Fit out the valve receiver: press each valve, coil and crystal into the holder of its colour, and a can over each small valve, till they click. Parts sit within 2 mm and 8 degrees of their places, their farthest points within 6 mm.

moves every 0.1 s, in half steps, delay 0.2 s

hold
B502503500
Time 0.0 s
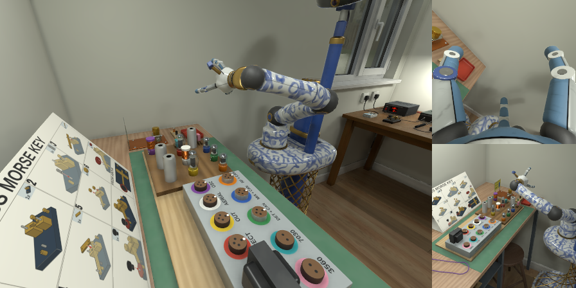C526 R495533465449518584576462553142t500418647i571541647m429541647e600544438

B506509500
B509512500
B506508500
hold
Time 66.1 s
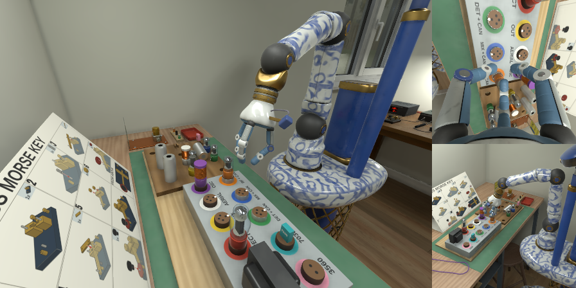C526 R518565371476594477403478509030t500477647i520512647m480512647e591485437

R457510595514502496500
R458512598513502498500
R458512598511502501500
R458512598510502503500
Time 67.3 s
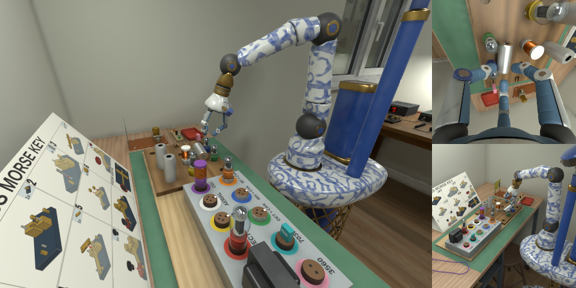C526 R490574435467595498406468507031t500477647i520511647m480512647e584486439

R459522585504500465500
R458526582500500456500
R464530576498502460500
R475530557498502476500
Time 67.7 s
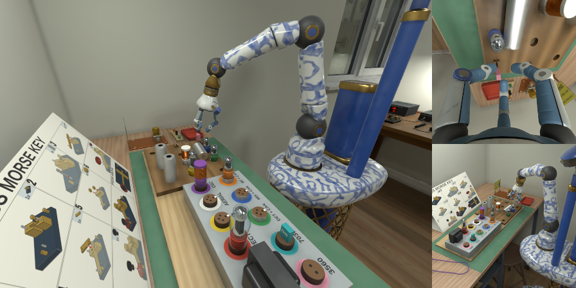C526 R481579455484599501402484506031t500476647i520511647m480511647e562492438

R484528537499500490500
R493516517
hold
R500498500
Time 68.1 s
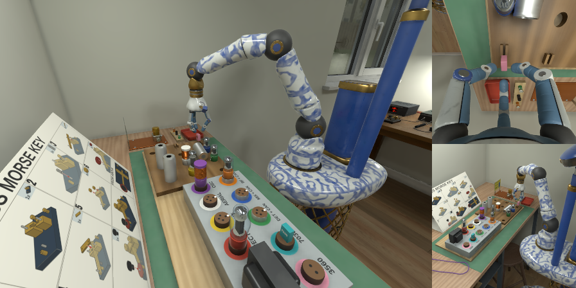C526 R476585466500600500400500506031t500476647i520511647m480512647e548499441

hold
hold
hold
hold
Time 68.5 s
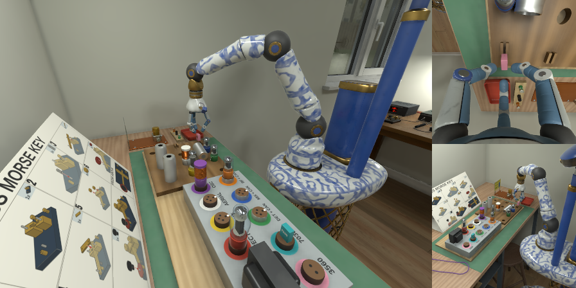C526 R476585466500600500400500506031t500476647i520511647m480512647e549498441

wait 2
R500510500497500498500
R500522500493500496500t500503500i498499500m503498500
R499526502493500496500t500505500i496498500m505497500
R502526501495500497500t500505500i496498500m505497500
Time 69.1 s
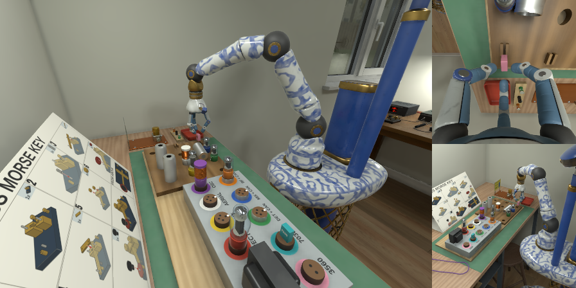C526 R476587466501600497400501506030t500477647i520511647m480511647e547499442

R502520501t500505500i496498500m505497500
R500514500t500505500i496497500m505497500
Rt500505500i496497500m505497500
R500502500t500505500i495497500m506497500
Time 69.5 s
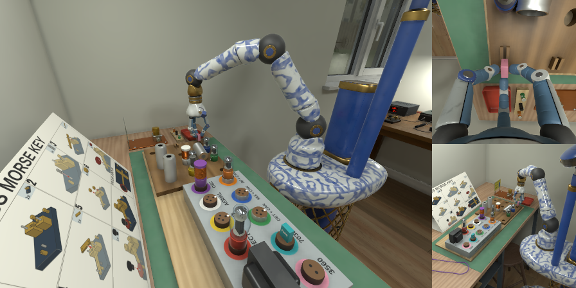C526 R476592466503600495400503506017t500484647i515509647m486508647e545501443

Rt500500499i499500500m506497500
Rt500502499i498499499m502499499
Rt500506497i493496496m506497496
Rt500509496i489493494m508495494
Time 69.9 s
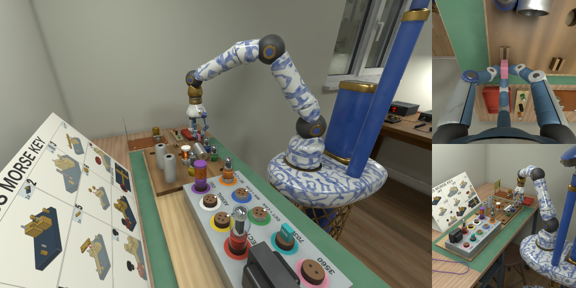C526 R476592466502600495400503506012t500485647i514508648m490505648e545501443

hold
Rm507496496
Ri491493495
Ri491492495
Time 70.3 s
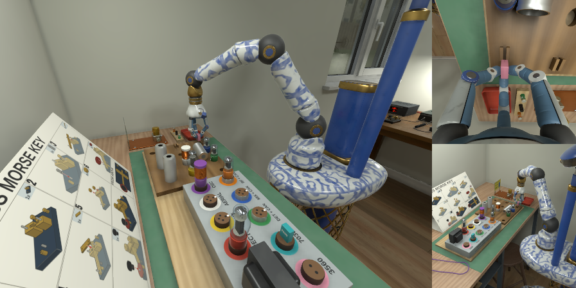C526 R476592466502600495400503506009t500487646i513508647m492504646e545501443

R500496500
R501478498
R503454495
R512436475502500501500
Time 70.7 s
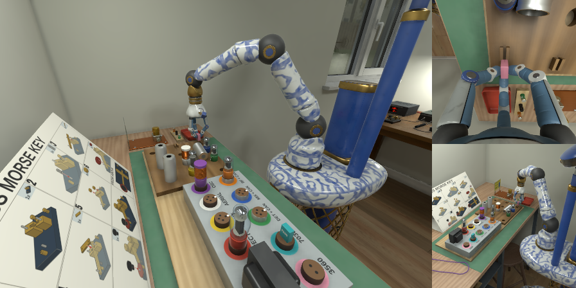C526 R476590466502600495400503506009t500487646i513508647m492504646e546501443

R520426452
R531430430t500508497i490491494
R535444419t500509496i489490493m508496495
R537456411501500498500t500510496i488490493m510495495
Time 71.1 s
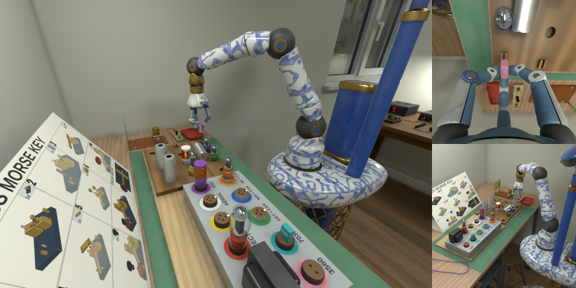C526 R481576456501600496400502506009t500487646i513508647m492504646e555495439

R539462407t500510495i487489492m510495494
R543468405500500500500
R544472403
R542476402500500500500i488489492m509495495
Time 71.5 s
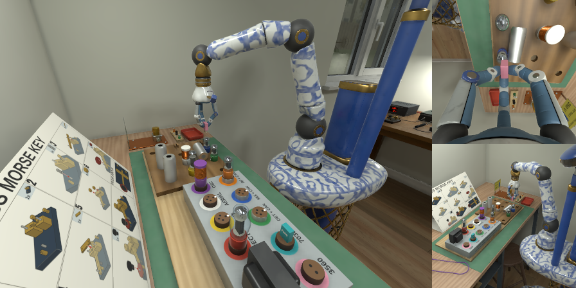C526 R490567436502600497400502506008t500487646i513507647m492504646e568490435

R539480403
R542482402500500500500
R542484402
R542486402500500500500
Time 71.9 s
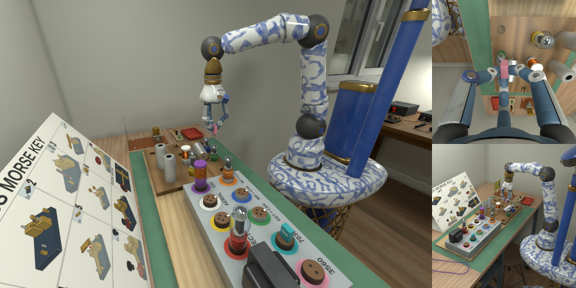C526 R499563414501600498400501506008t500487646i513507647m492504646e576487433

R542490402
R542492402
R543492400
R543494400500500500500
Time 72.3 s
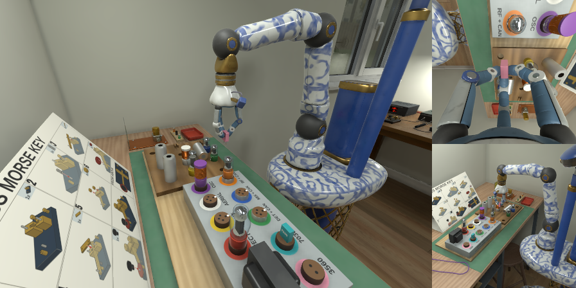C526 R509560393501600498400501506008t500487646i513507647m492504646e579487431

R543496400
R544498398499500502500t501510495m508496496
R543502400
R543502400
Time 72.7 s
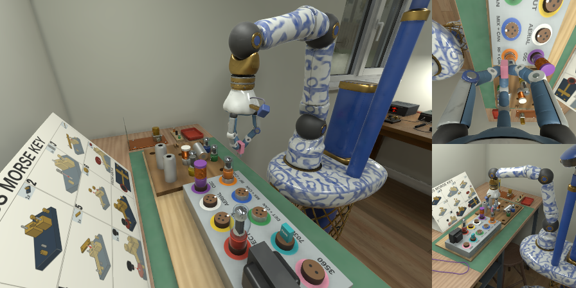C526 R519559370501600499400501506008t500487646i513507647m492504646e577488425

R543506400
R544508403
R544510403500500500500
R542514402
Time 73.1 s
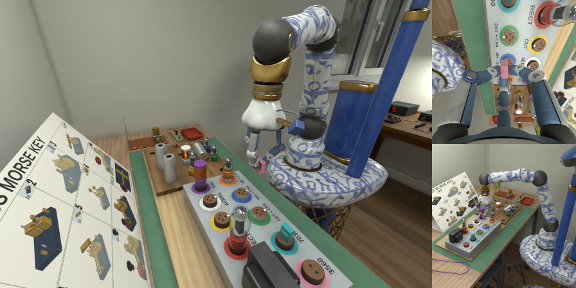C526 R528560348501600499400501506008t500487646i513507647m492505646e574492415

R542520402
R542524406499500502500
R541530408
R538542413t501510495i488488491m507496496
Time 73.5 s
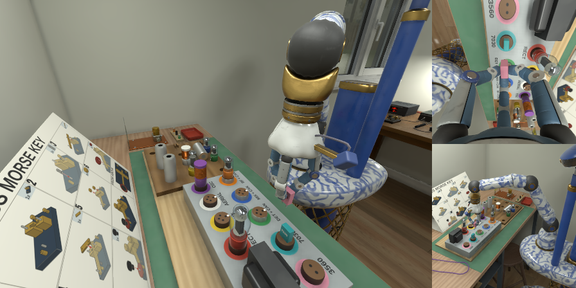C526 R538564327500600500400500506008t500487646i513507647m492505646e571499400

R532552424
R520552452
R509546475
R502526492
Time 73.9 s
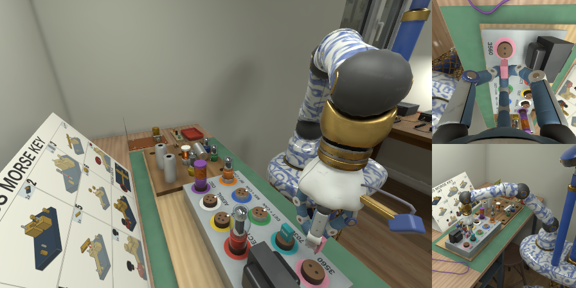C526 R545575311500600500400500506008t500487646i513507646m492504646e571508387

hold
hold
Rt501510495m506496497
hold
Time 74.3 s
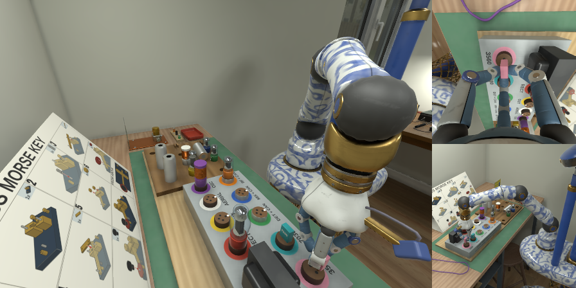C526 R545578310500600500400500506008t500487646i513507646m492504646e570509386

hold
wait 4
Rt501511495m505496497
hold
hold
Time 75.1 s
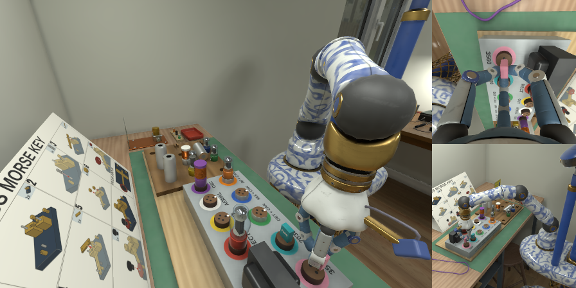C526 R545578310500600500400500506008t500487647i513507646m492504646e570509386

R498502503500504496500
R499504506498508492500
R498508503497506494500
R499512502
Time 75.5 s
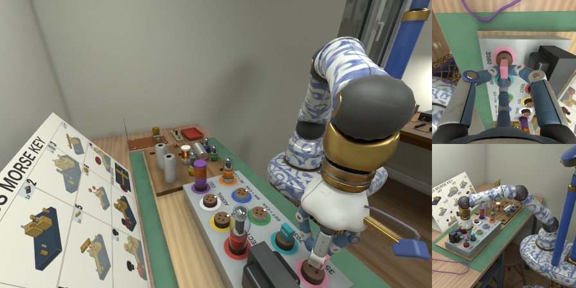C526 R545578310502600500400502508008t500487647i513507646m492504646e570509387

R500514500
R500510500
R502506501
hold
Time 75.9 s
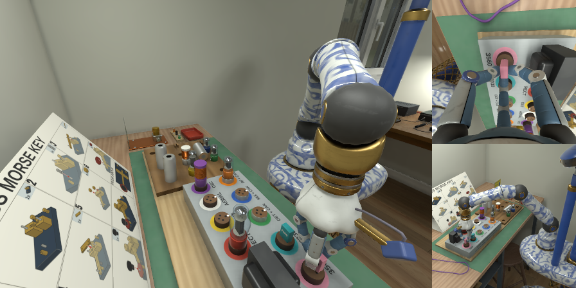C526 R545581310504600498401504510008t500487647i513507646m492504646e569509387

hold
hold
R499506502t501516491i482484487m512494493
R499514502t501518490i481483485m514492491
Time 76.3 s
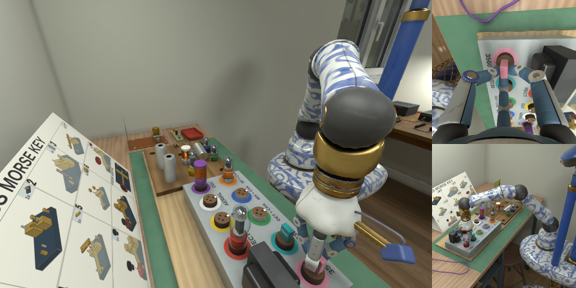C526 R545581310504600498401504510008t500487647i513507646m492504646e569509387

R500516500t501518490i480483485
R500514500t501517491i481483486
R500516500t501517491
R500516500t501516491m512493492
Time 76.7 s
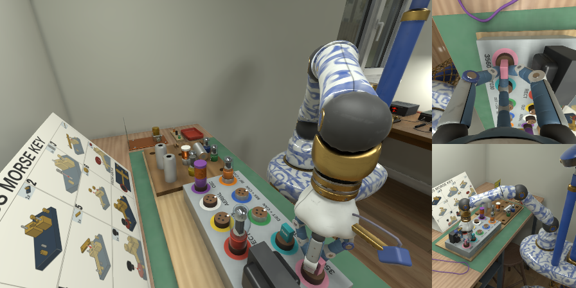C526 R545583311504600498401504510007t500488646i513507646m493504646e569509387

Rt502517491m512493493
Rt502517491m511493493
R501514498t502517491m511494494
Rt502517491m510494494
